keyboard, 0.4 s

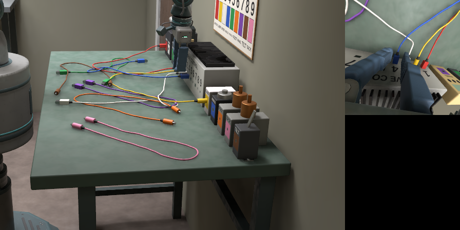R 37 445 1605, -2 99 15, -19 -15 97, 25. Base. Camera 520, 1 36 93, 100 -4 0

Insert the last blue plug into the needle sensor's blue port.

> a43 r18 w53 q2
